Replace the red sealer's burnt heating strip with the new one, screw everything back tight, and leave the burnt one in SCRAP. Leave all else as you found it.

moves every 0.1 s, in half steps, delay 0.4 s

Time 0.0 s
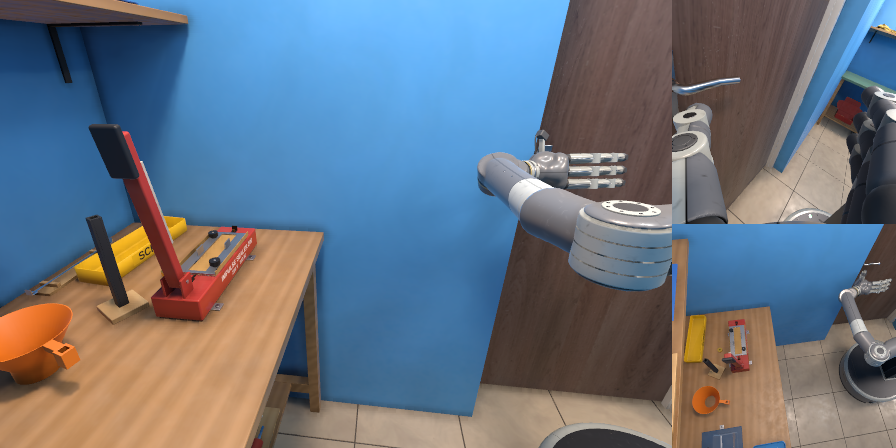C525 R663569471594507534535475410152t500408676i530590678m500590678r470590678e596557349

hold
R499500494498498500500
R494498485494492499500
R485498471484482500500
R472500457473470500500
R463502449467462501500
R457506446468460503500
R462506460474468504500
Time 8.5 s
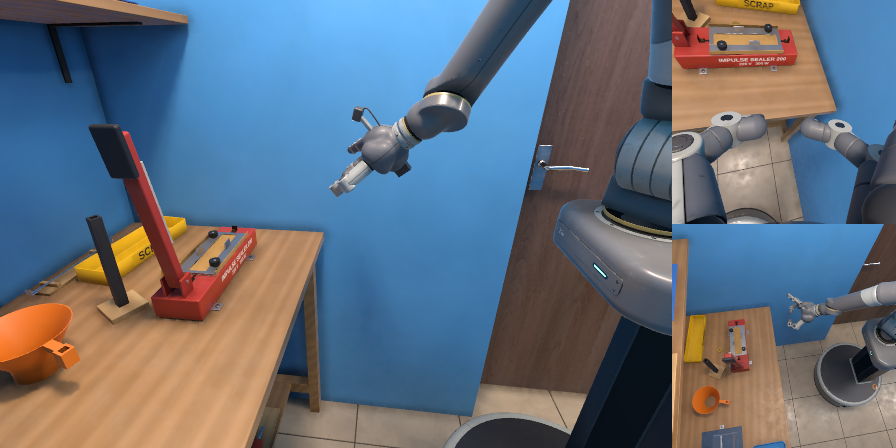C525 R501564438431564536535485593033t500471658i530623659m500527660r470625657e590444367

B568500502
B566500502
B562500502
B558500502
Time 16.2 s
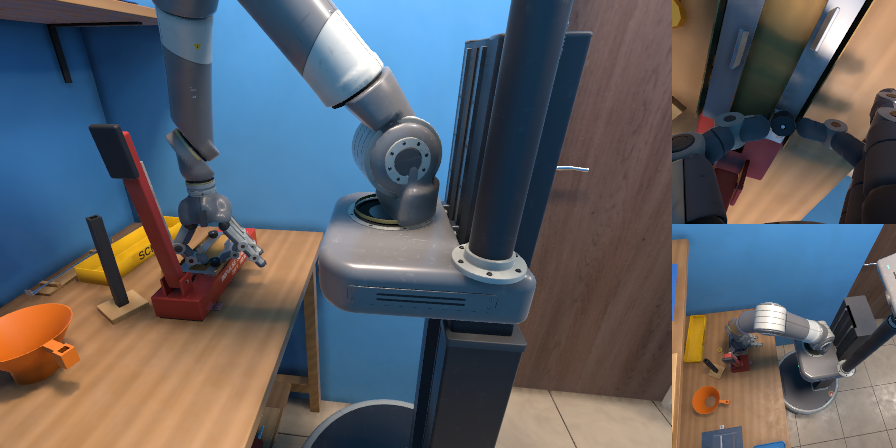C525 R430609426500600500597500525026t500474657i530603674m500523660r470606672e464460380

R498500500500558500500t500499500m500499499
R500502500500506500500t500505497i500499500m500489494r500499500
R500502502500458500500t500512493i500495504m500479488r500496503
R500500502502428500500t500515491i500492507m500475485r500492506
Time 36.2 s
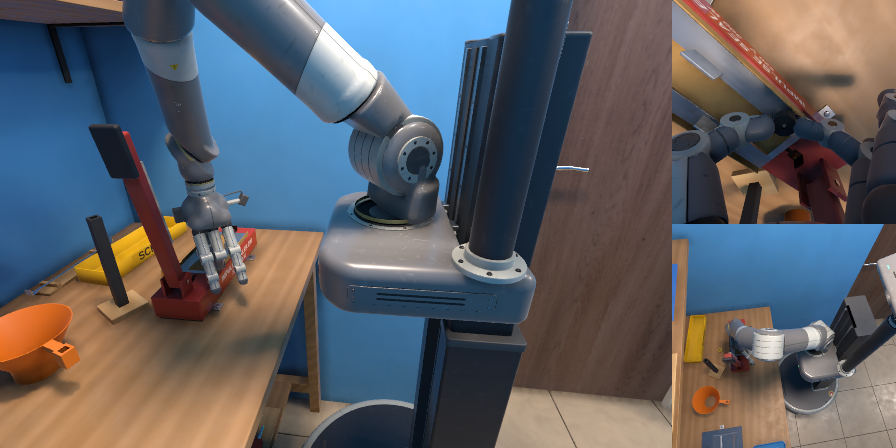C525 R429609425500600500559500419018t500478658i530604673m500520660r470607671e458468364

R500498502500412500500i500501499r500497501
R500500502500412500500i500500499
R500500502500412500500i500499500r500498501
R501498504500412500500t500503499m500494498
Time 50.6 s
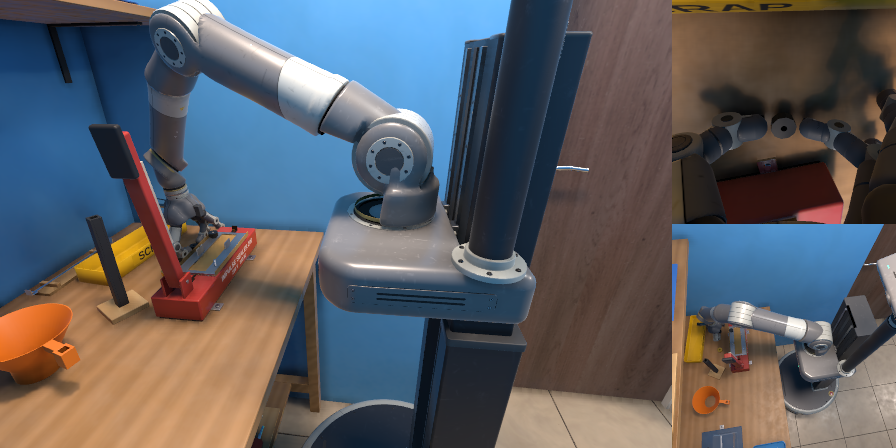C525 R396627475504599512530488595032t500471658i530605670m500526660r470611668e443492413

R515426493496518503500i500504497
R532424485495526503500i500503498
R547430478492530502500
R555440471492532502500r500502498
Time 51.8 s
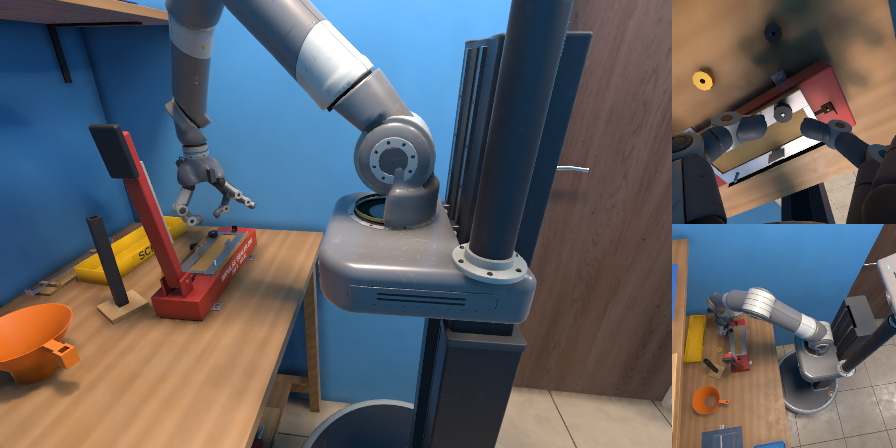C525 R415599464500600502566499575033t500471658i530625657m500527660r470623659e460465403

hold
hold
R500500500500502500500
R500502502
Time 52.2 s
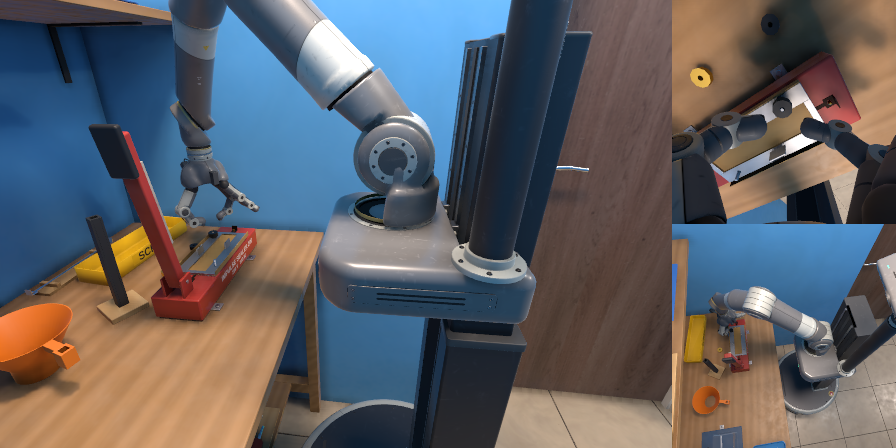C525 R417600463499600500569500573033t500471658i530625657m500527660r470623659e461465404

hold
hold
hold
R500510498500498500500r500502498
R497524496t500502499i500499501m500497499r500501499
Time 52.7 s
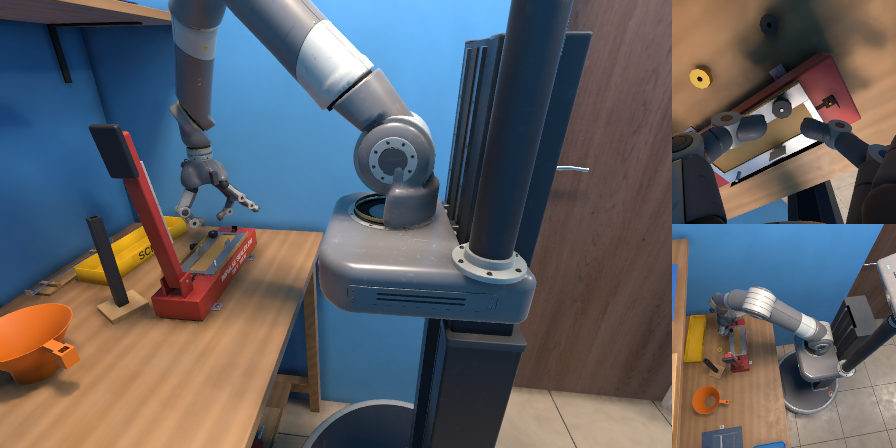C525 R417600463500600500569500572033t500471658i530625657m500527660r470623659e460465404

R498532498t500501500i500500499m500499500r500502498
R500532500t500503499i500499501m500495498r500501498
R502526500t500503501i500501499m500498501r500503497
R500518500500500500500t500504501m500496501
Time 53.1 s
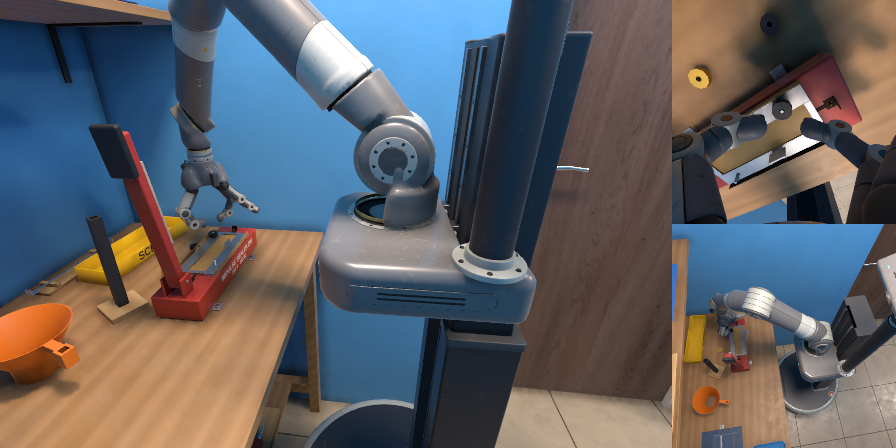C525 R417601463500600500569500573033t500471658i530625657m500527660r470623659e460465404

R500510500m500496501
R500504500t500504500m500495500
Rt500500499
Rt500506496i500499500m500489494r500502498
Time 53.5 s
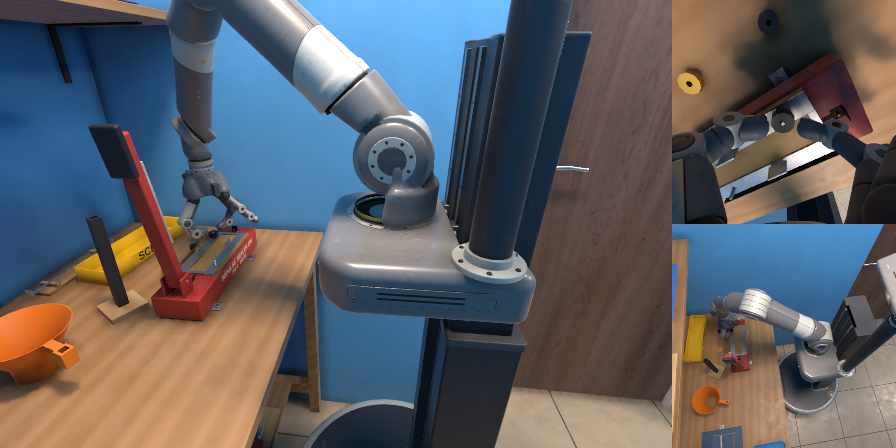C525 R417608463500600500569500573027t500473658i530625657m500523659r470620661e457469406

R500500500500496500500t500512493i500496503m500479488r500498501
R500500500500474500500t500515492i500493506m500476485r500494505
R500498500500450500500t500513493i500493505m500479487r500493505
R498500500500426500500t500514494i500495504m500479488r500495504
R498500500500408500500t500512495i500495503m500481490r500496503
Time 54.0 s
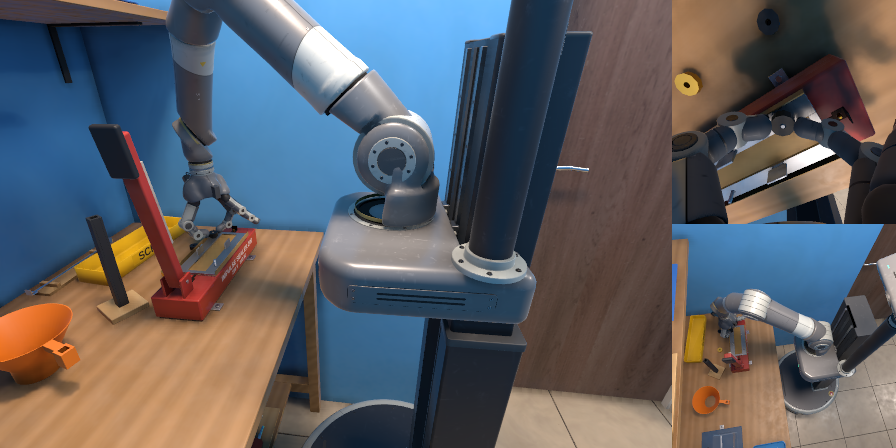C525 R417609463500600500569500573021t500475658i530623659m500520660r470621660e456470406

R498500500500402500500t500511495i500494504m500482491r500499501
R498500500500400500500t500509496m500484492r500499500
R498502500500400500500t500508496i500494503m500486493
R498502500500402500500t500507497m500488494r500499501
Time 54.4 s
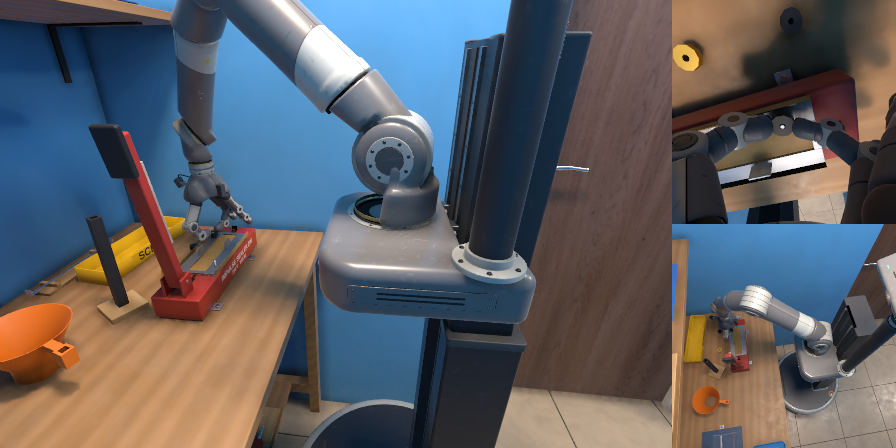C525 R417609463500600500538500592018t500477657i530612667m500518659r470610669e459468410

R498502500500402500500i500496502m500489494r500495503
R498502500498402500500t500506497i500494503m500490495
R498502500498402500500t500506498i500494503m500491496r500497501
R498502500500400500500r500498501
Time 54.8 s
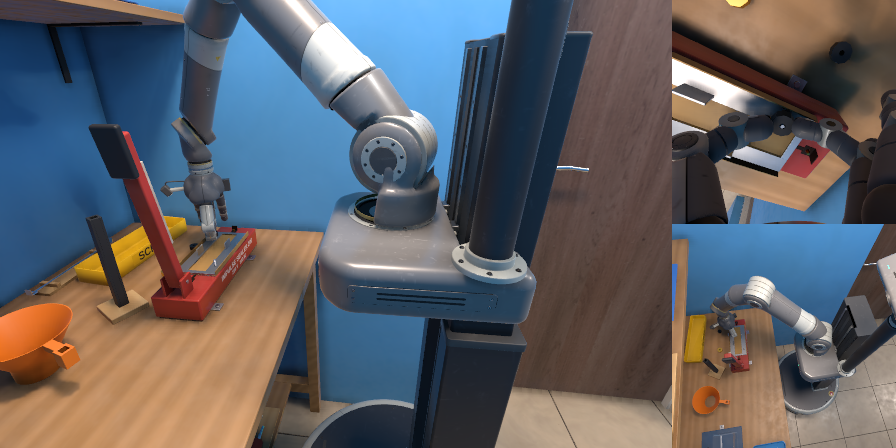C525 R416609463500600500463500593018t500477657i530606671m500518660r470607670e464466417

R498502500500400500500t500506498i500496501r500497501
R498502500500402500500t500504498i500498501m500494497
R498502502500402500500t500502499i500501500m500498499r500499500
R498502502500408500500t500499500m500501500r500502499
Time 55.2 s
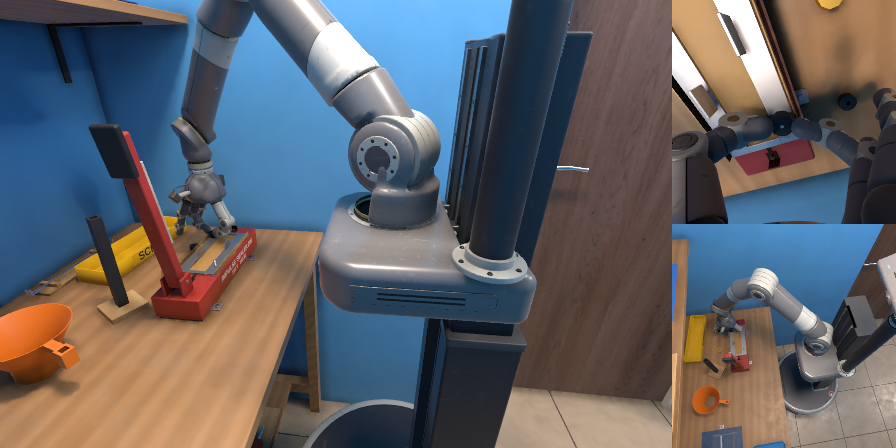C525 R416609462500600500414500551018t500477657i530600674m500518659r470603673e469466424

R498504500500448500500t500498500i500502499m500503500r500503499
R498504500500496500500t500496500m500504500
R500502500500548500500t500496500m500504500
R500502500500590500500
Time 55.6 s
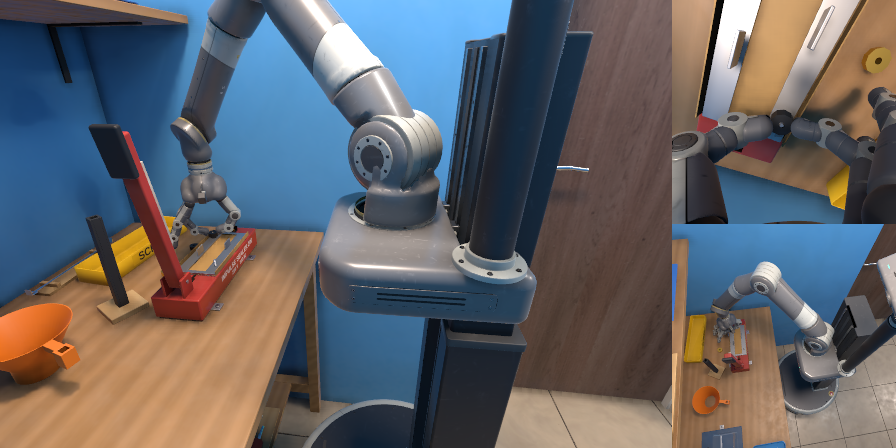C525 R416609462500600500403500476017t500477657i530596676m500517659r470600674e474466431

R500500500500606500500i500503498m500503500r500502498
R500500500500608500500t500500501i500514492r500511493
R500500502498606500500e483500475
R502500502498606500500i500514491r500512492
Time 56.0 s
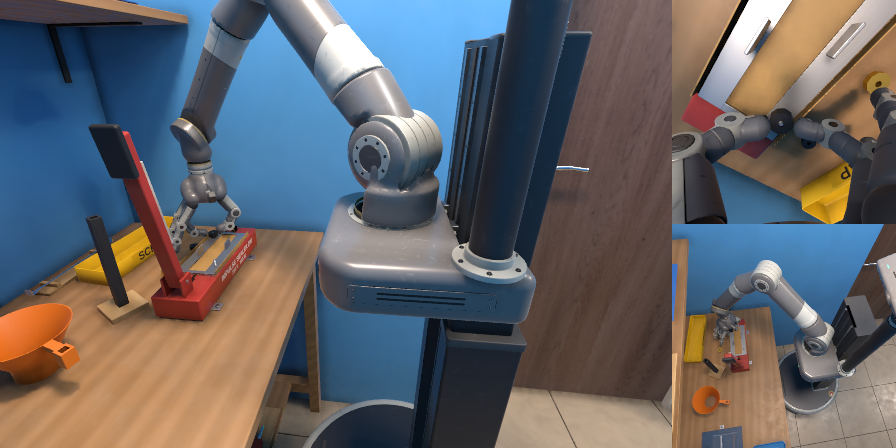C525 R416609463500600500408500460024t500473657i530598675m500521659r470603673e474466431

R502500502500606500500t500501500i500511492m500501501r500509493
R500500500500606498500
R500500500500606498500
R502500500502606500500i500504497r500503497
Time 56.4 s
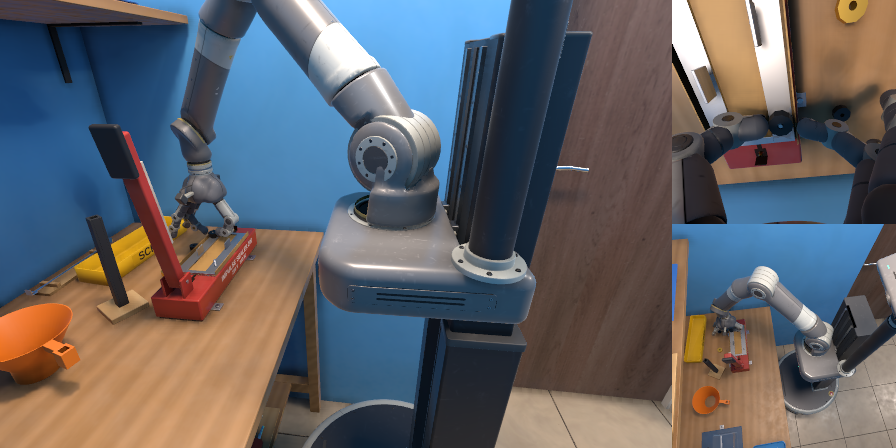C525 R416609463500600500408500540028t500472658i530609669m500524659r470612668e469466425

R504500499502606500500i500504497r500503497
R502500500500606500500i500505496m500496500r500504496
R500500500500604500500m500495500
R502500500500596500500m500495500
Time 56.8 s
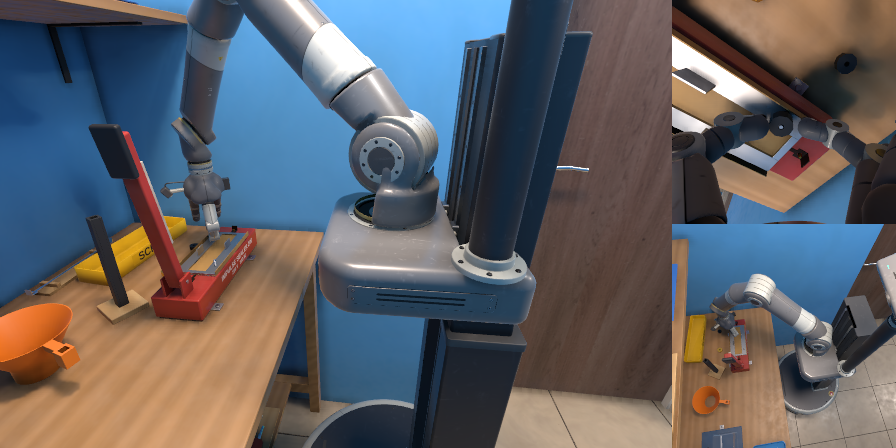C525 R416609463500600499457501590028t500473658i530619662m500524660r470620661e464467418

R502500498500556500500t500503499m500497498r500501500
R500500500502506500500t500510496i500497502m500488493r500496504
R498500500500452500500t500516493i500494505m500478487r500493506
R498500498500410500500t500517491i500492506m500474484r500493506
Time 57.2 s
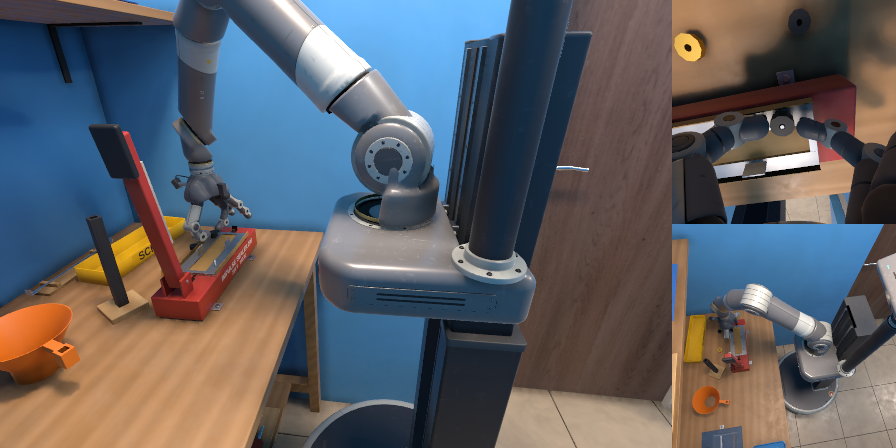C525 R417609463500600499547500588026t500473658i530624658m500522660r470624657e458469409

R500500500500394500500t500515492i500492506m500476486r500492506
R498500500500392500500t500516492i500492506m500475486r500492506
R498502500500394500500t500514493i500492505m500477487r500492506
R498502500500394500500t500513494i500492505m500479489r500492505
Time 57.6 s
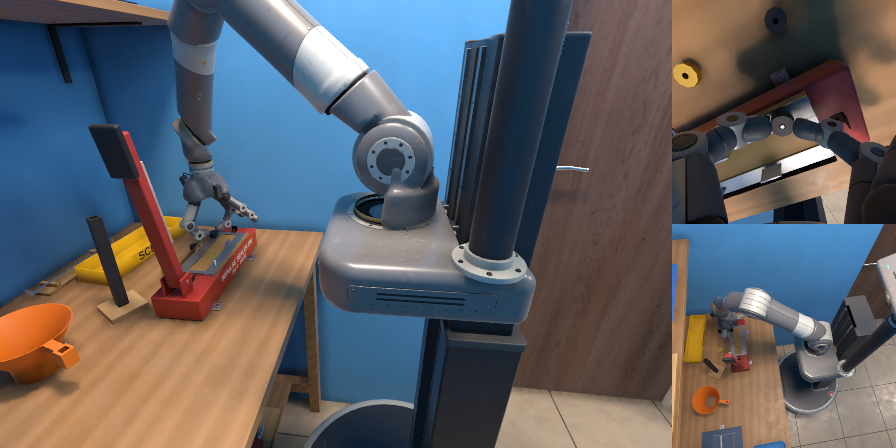C525 R417609463500600500561500579019t500476657i530622659m500519659r470623658e458469408

R498502500500394500500t500512494i500492505m500481490r500492505
R498502500498394500500t500511495i500492505m500483491r500492505
R498502500498394500500t500510495i500492505m500484492r500492505
R498502500500394502500t500509496i500491504m500485493r500493504
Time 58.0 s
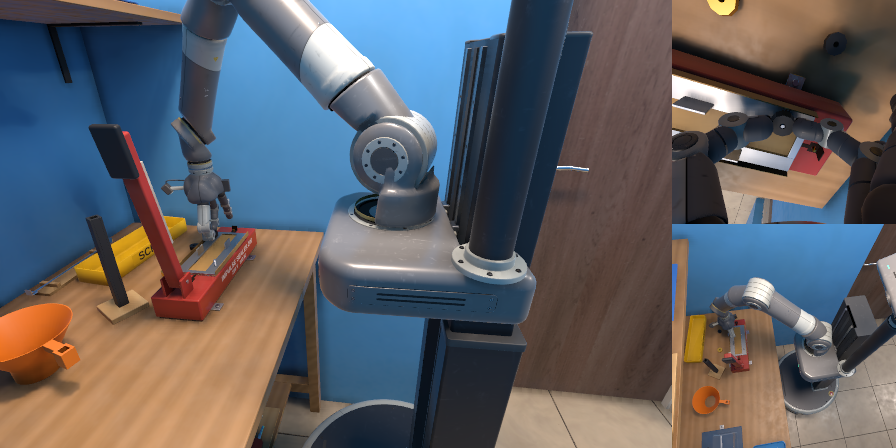C525 R416609463500600500476500597019t500477657i530612667m500519659r470612667e463467416

R498502500500394502500i500493503m500486493r500496502
R498502500500394500500t500507497i500497501m500490495r500499500
R498504500500394500500t500502499i500503499m500496498r500502499
R498504500498402500500t500499500i500505498m500501500
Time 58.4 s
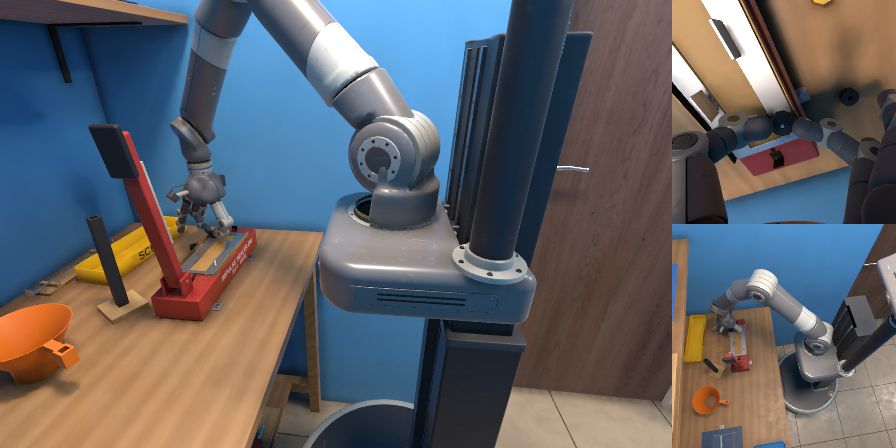C525 R416609462501600500413501549019t500477657i530603672m500519659r470603673e468466423

R498502502498442500500t500498500m500502500
R496502503500494500500t500497500m500504500
R498502500500548500500t500497500
R500502500500588498500
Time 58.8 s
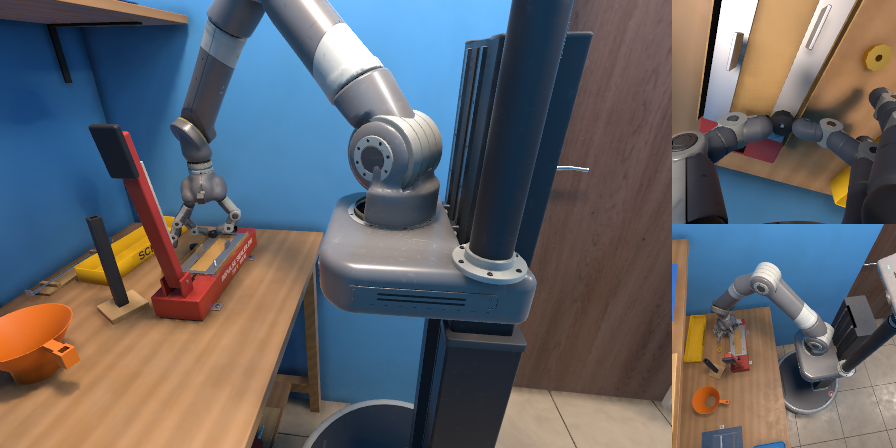C525 R416609462500600500405500469019t500476657i530597675m500518659r470600674e473466430

R500502500500606498500t500498500e479500476
R500500500500608500500t500500501i500509495m500502500r500509495
R500500502500608500500t500501500i500515491r500514491
R500500502500606500500
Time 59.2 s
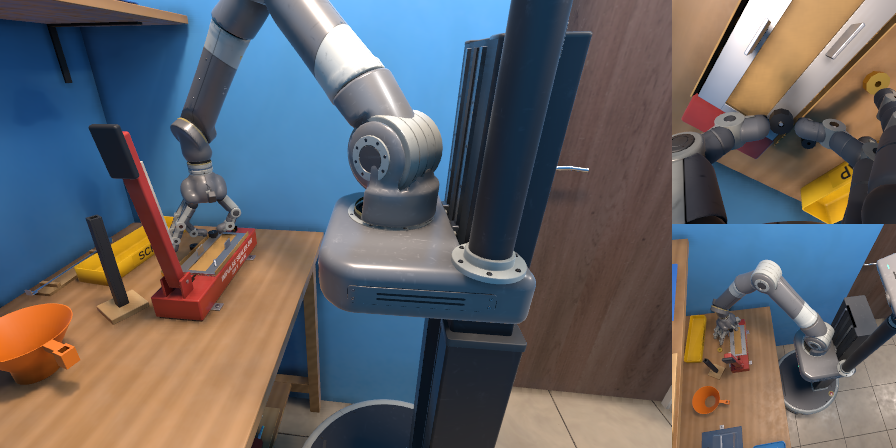C525 R416609462500600500408500460025t500473657i530601673m500522659r470602674e474466432

R500500500500606500500t500501500i500511492r500509494
R502500502500606500500i500507494r500508493
R502500502500606500500
R502500500502606500500r500504496
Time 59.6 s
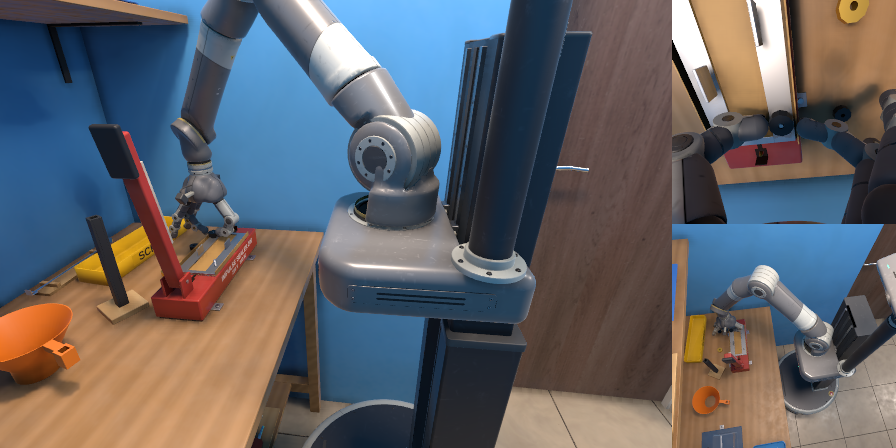C525 R416609463500600500405500530028t500472658i530605671m500523659r470606671e469466426

R502500500502606500500r500502498
R502500500500606500500t500504500i500505496m500497500r500509493
R502500500500604500500t500505500m500496500
R500500500500596500500
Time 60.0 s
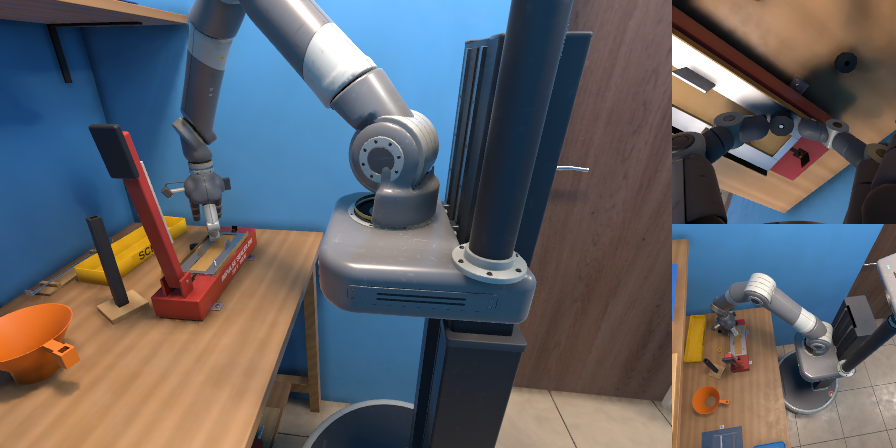C525 R416609463500600499467501594028t500473658i530619661m500524659r470617664e464467418

R500500498500560500500t500499500m500496501
R500500500500520500500t500503498i500497502m500493497r500501499
Rt500510494i500494505m500482490r500497502
Rt500517490i500493506m500475483r500493506
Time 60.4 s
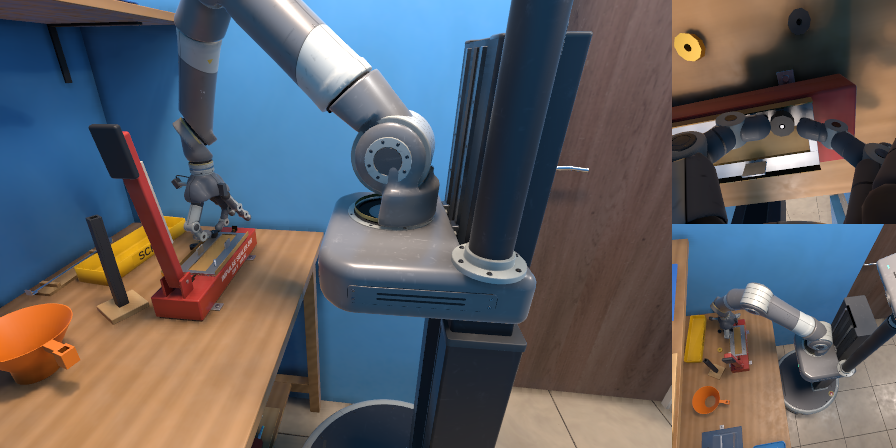C525 R417609463500600500547500588024t500475658i530624657m500522659r470620661e459468410

R500500500500492500500t500514492i500492506m500479487r500492507
R500500500500454500500t500515493i500492506m500479488r500493505
R500500500500412500500t500513494i500492506m500480489r500494504
R498500500500394500500t500512495i500492505m500482491r500494504
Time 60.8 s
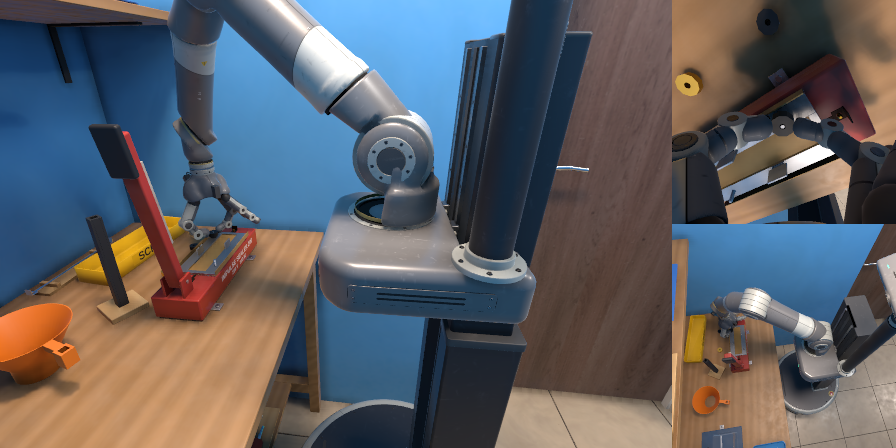C525 R417609463500600500569500572019t500476657i530623658m500519659r470622659e457469407

R498500500500392500500t500510496i500492505m500483492r500493504
R498500502500392500500t500509496i500492505m500485493
R498502502500392500500t500508496i500492505m500486493r500495503
R498502500500392500500t500508497i500492505m500488494r500494503
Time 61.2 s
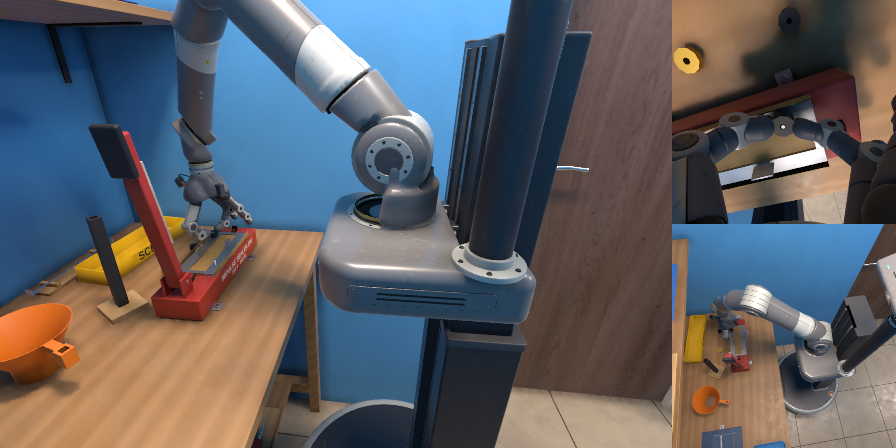C525 R417609463500600500540500592017t500478657i530613666m500519659r470611668e459468411

R498502500500392500500t500507497i500493504m500490495
R498502500498392500500t500506497
R498502500498392500500m500491495r500496502
R498502500500394502500t500506498m500491496
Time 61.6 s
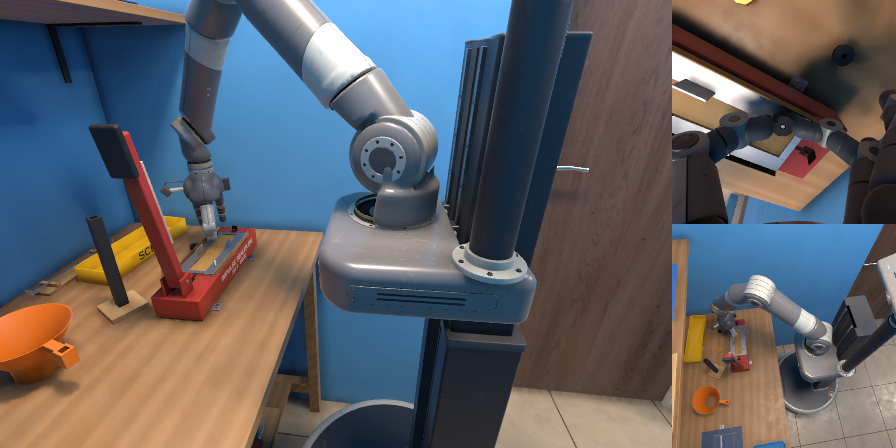C525 R416609463501600500458500591017t500478657i530604672m500518659r470604672e464466418

R498502500500394502500t500505498m500494497
R498502500500392500500t500502499m500498499r500501500
R498502500500400500500t500499500i500501500m500501500r500502499
R496502501500442500500t500498500m500502500
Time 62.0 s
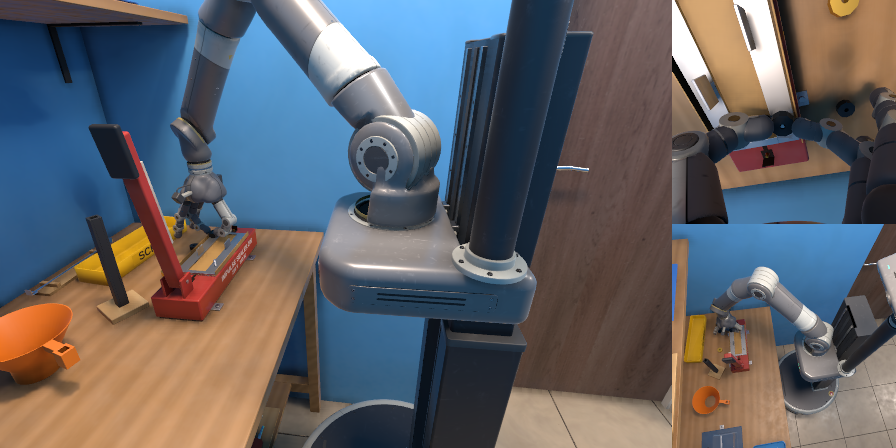C525 R416609462501600500405501530017t500477657i530597676m500518659r470599675e470466426

R498502500500494500500t500497500m500503500
R498502500500548500500t500497500i500499500m500504500
R498502500498590500500t500497500m500503500
R500500500498606500500
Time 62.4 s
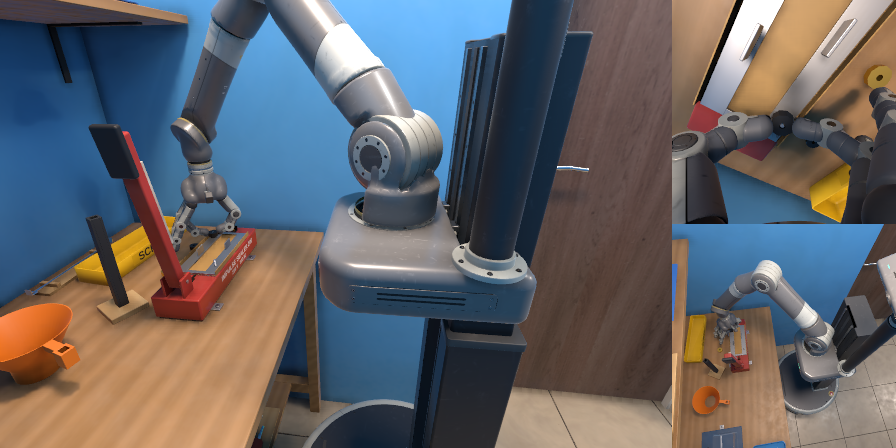C525 R416609462500600500412500452019t500476657i530597676m500519659r470598675e475466432

R500500500500606498500
R500500500500606498500t500499500
R500500502500608500500t500501500i500510494m500501500r500510494
R502500502500606500500i500514492r500513492
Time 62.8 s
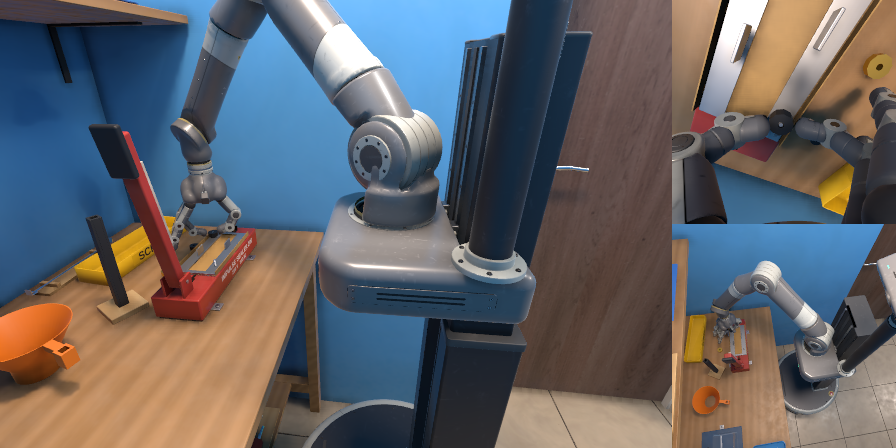C525 R416609463500600500402500479026t500473657i530597676m500522659r470599675e473466430

R502500502500606500500
R502500500502606500500i500509494r500509494
R502500500502606500500i500510493r500510493
R502500500500606500500
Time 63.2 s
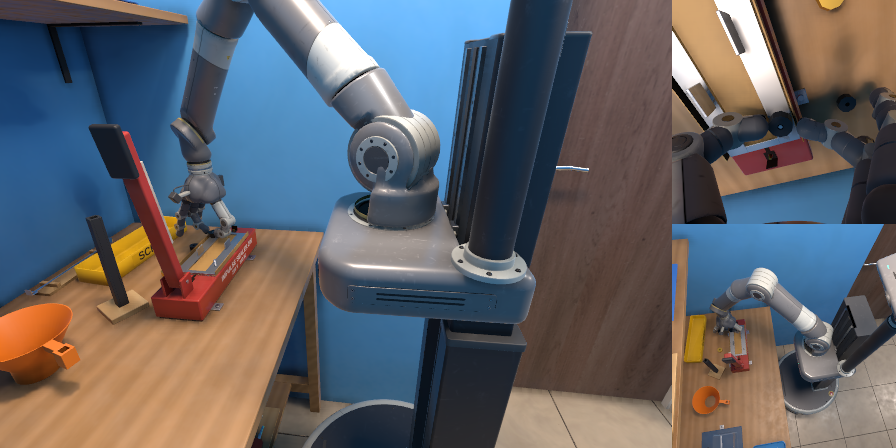C525 R416609463500600500419500558028t500472657i530599675m500523659r470601674e468466423

R502500500500604500500t500504501i500511491m500497501r500510492
R502500500500604500500t500505501m500496501e480510469
R500500500500598500500m500496501
R500500500500558500500t500501499m500498498
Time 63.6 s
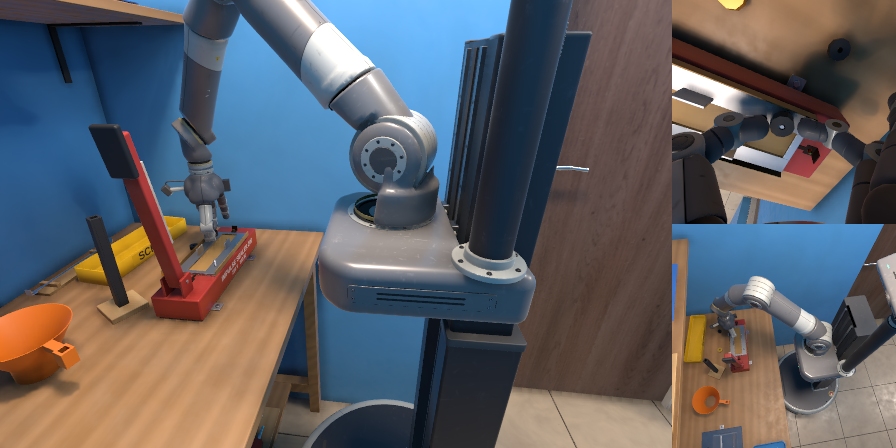C525 R416609463500600500477500597027t500473657i530612667m500524659r470613666e462467415

R500500502500506500500t500507496i500496503m500488493r500496503
R500502502500450500500t500513492i500493506m500478486r500493506
R500500502500410500500i500492506m500478488r500493506
R498500500500394500500t500514492i500492506m500479488r500492506
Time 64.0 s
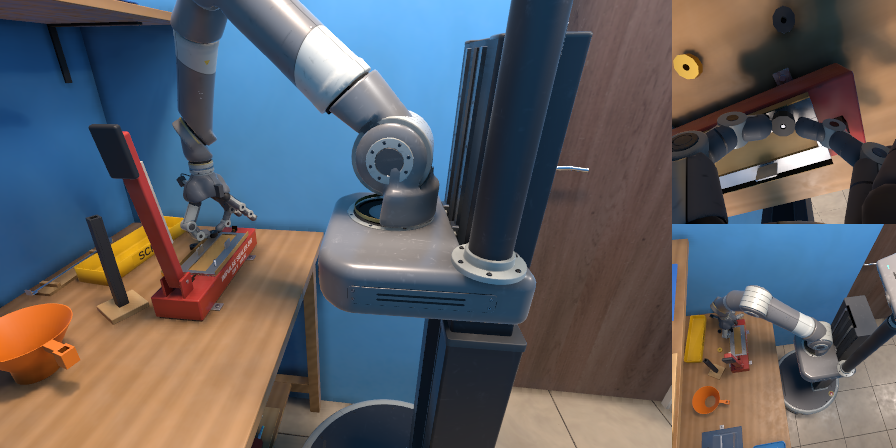C525 R417609463500600500562500579022t500476658i530623658m500521661r470624658e458469408

R498500500500392500500t500515493i500492506m500478489r500492506
R498500500500394500500t500514493i500492505m500479489r500492506
R498500500500394500500t500513494i500492505m500481490r500492505
R498500500500394500500t500511494i500492505m500483491r500492505
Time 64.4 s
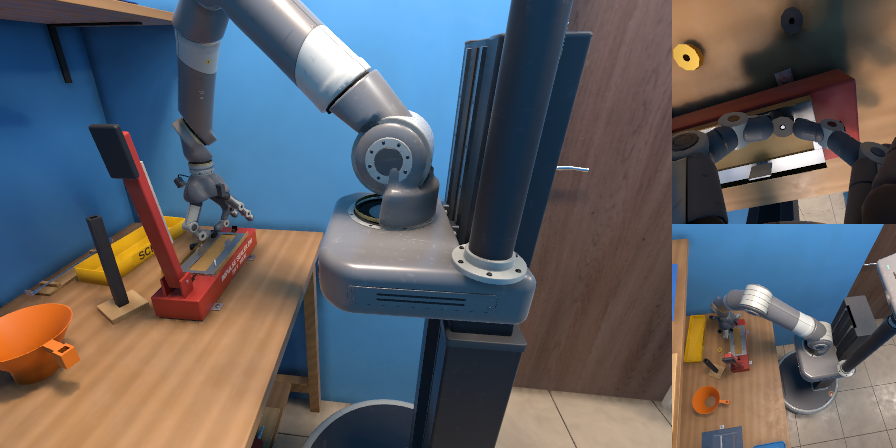C525 R417609463500600500546500589018t500477657i530620661m500519658r470620661e460468411

R498502500498394500500t500510495i500492505m500485493r500493504
R498502500498394500500t500509496i500492505m500486494r500493504
R498502500500394500500i500491504m500488494r500494503
R498502500500394500500t500508496i500493503m500488495r500495502
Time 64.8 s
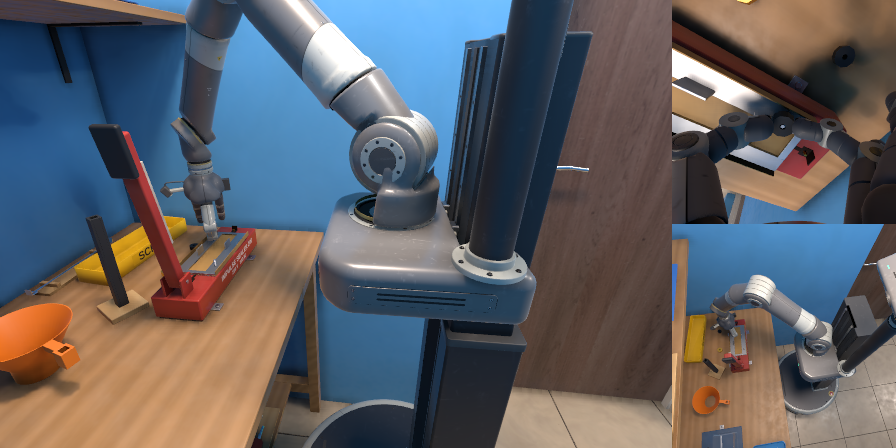C525 R416609463501600500466500594018t500477657i530610668m500518659r470611668e465466418

R498502500498394500500t500506497i500497501m500492496r500498501
R498502500498394500500t500502499i500503499m500497499r500502499
R498502500500400500500t500499500i500505498m500501500r500503499
R498502500500442500500t500498500m500502500
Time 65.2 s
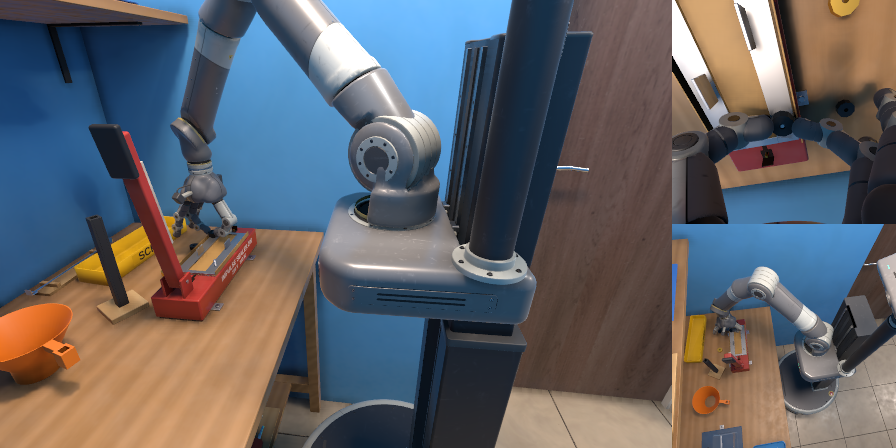C525 R416609462500600500405500530018t500477657i530599674m500518659r470601674e470466425

R498502500500494500500t500497500m500503500
R498502500500548500500t500496500m500503500
R498502500500590500500m500503500
R500500500500606500500
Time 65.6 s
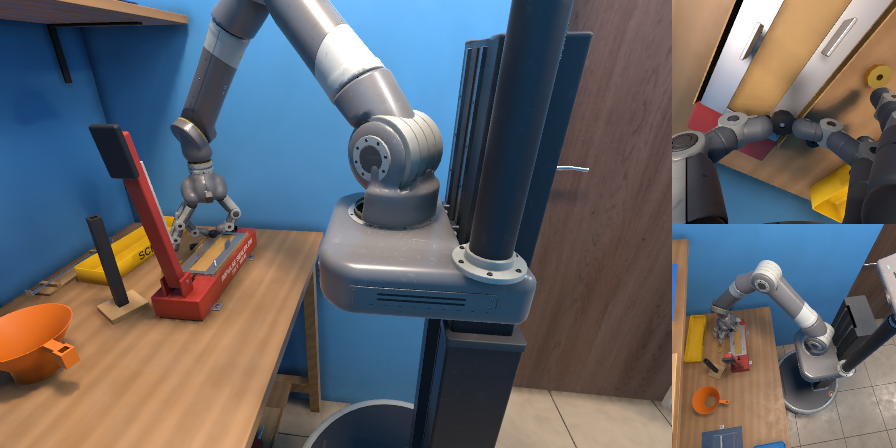C525 R416609462500600500412500452019t500477657i530599674m500519659r470601674e475466432

R500500500500608500500m500501500
R500500500500606500500
R500500500500606500500t500501500i500511494m500501500r500510493
R502500502500606500500i500514491r500514491
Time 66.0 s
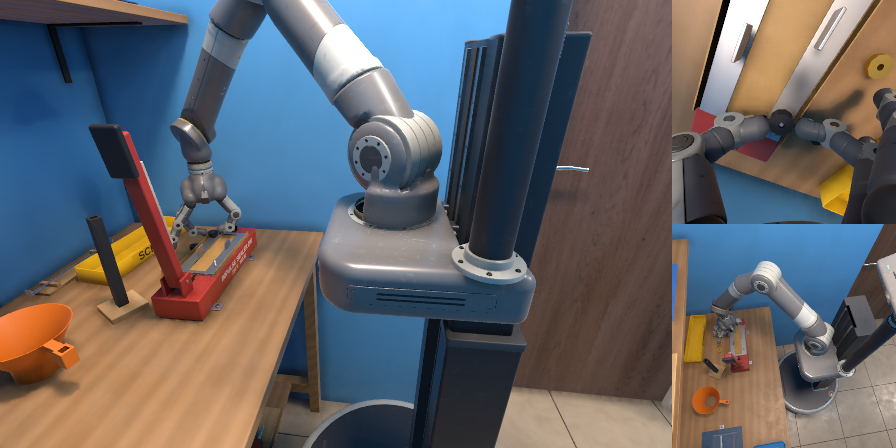C525 R416609463500600500405500469025t500473657i530600674m500522659r470602674e473466430

R502500502500606500500
R502500500500606500500i500510493r500510493
R502500500500606500500i500509493r500508494
R502500500500606500500i500507495r500507495
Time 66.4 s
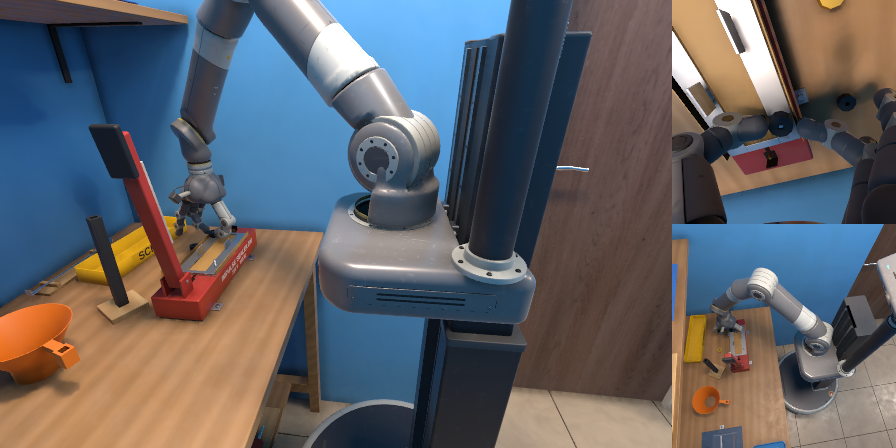C525 R416609463500600500413500549028t500472657i530601673m500523659r470602673e468466423

R502500500500606500500t500504501i500507494m500497501r500507494
R502500500500606500500t500505501m500496501e477508468
R500500500502598500500m500496500
R500500500502560500500t500501499i500501499m500498498r500502498
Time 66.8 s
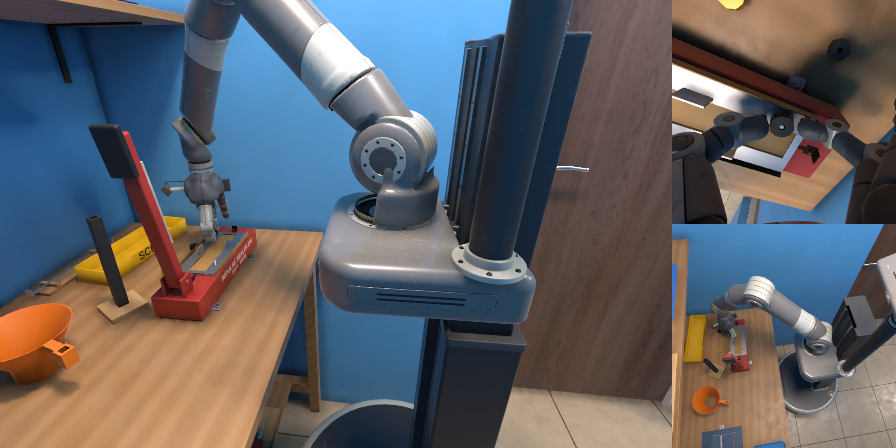C525 R416609463500600500487500599028t500473657i530618663m500524659r470618663e463467416

Rt500507496i500496504m500487493r500499501
Rt500513492i500493506m500477486r500495504
Rt500516491i500493506m500475485r500492507
R500498500500492500500t500516492i500492506m500476487r500491507
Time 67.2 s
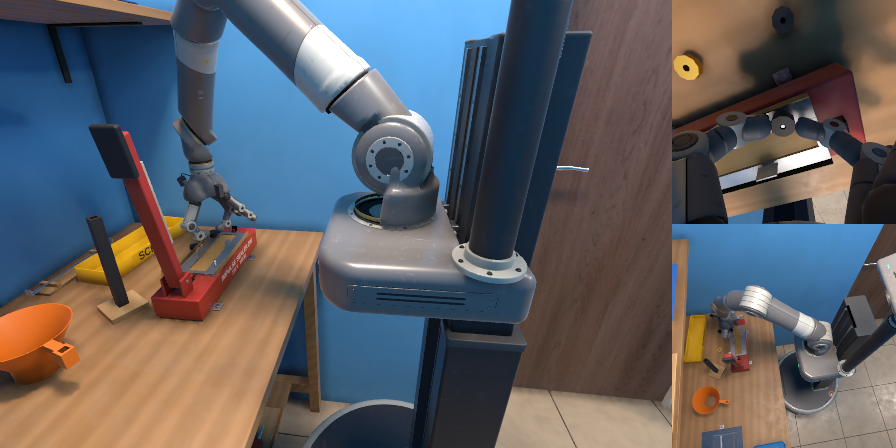C525 R417609463500600500562500578022t500476658i530624657m500521661r470623659e457469408

R500498500500454500500t500515492i500492506m500478488r500492506
R498500500500412500500t500514493i500492506m500479489r500492506
R498500500500394500500t500512493i500492505m500481490r500493505
R498500500500392500500t500511495i500492505m500483492
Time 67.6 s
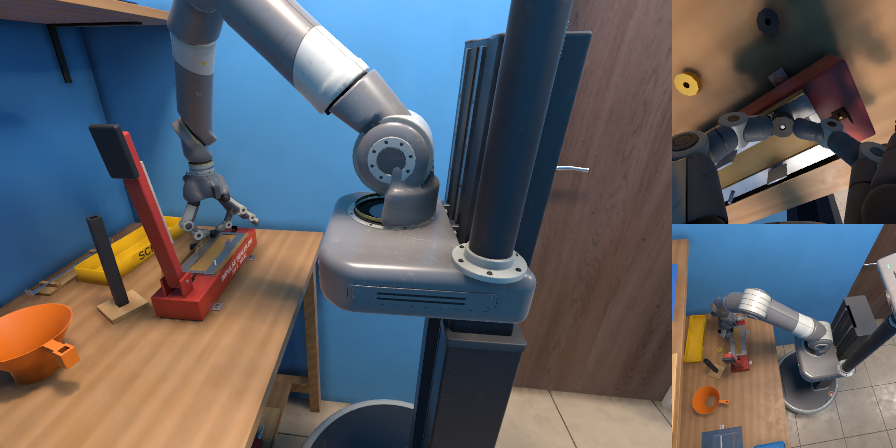C525 R417609463500600500569500573018t500477657i530619662m500519659r470618662e457469407

R498500500500392500500t500510495i500492505m500485493r500499501
R498500500500392500500t500509496i500492505m500486494
R498500500500392500500t500508496m500487494
R498500500500392500500m500488494
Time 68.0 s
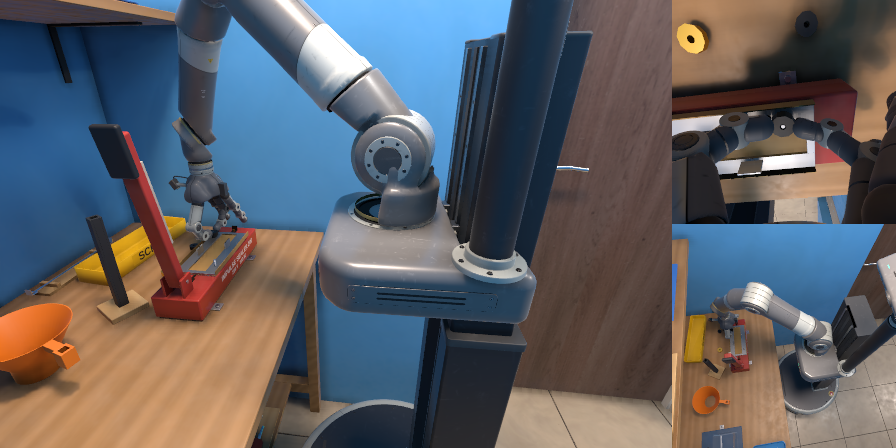C525 R417609463500600500520500598018t500478657i530610669m500519659r470609669e461467412

R498502500498394500500i500499500m500488495
R498502500498394500500t500507496m500489495r500501499
R498502500500392500500
R498500500500392500500t500506497i500499500m500492496r500501499
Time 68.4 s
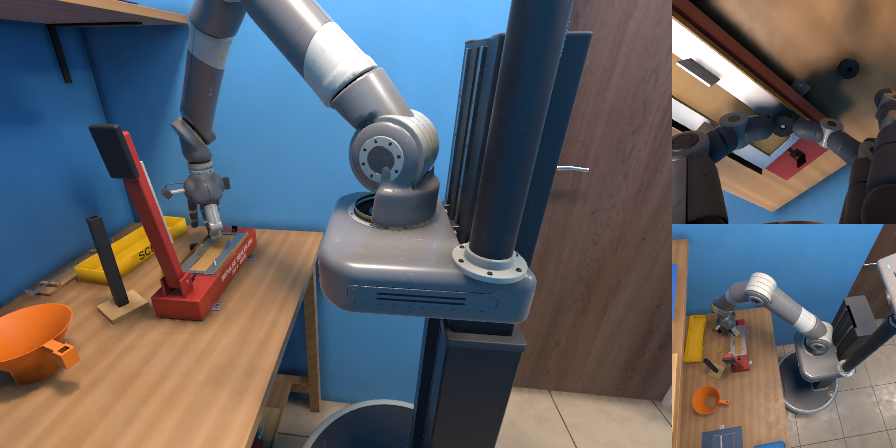C525 R416609463500600500440500580018t500477658i530601674m500519659r470607671e466466420

R498500500500392500500t500502499i500499500m500497499
R498502500500402500500t500499500i500500501m500501500r500503498
R498502500500442500500t500498500i500501500m500502500
R498502500500494500500t500497500m500503500
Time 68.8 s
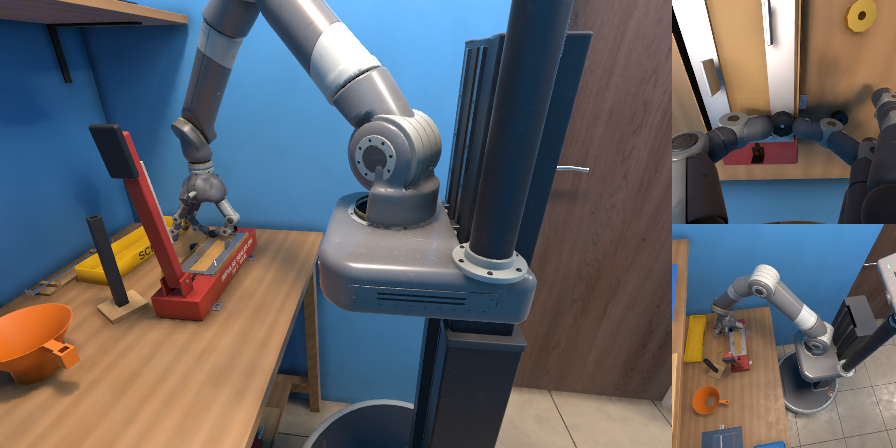C525 R416609462500600500401500510018t500477657i530599674m500519659r470605672e471466428

R498502500500550500500m500503500
R498500500500590500500t500498500
R500500500500604500500
R500500500500606500500t500499500m500501500
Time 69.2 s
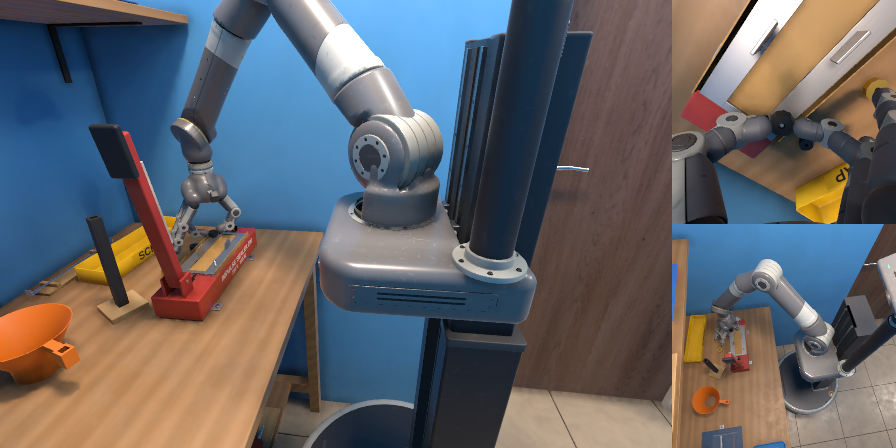C525 R416609462500600500416500446022t500475658i530600675m500520660r470602674e475466433

R500500500498608500500
R500500502500608500500
R502500502500606498500
R502500500500606500500
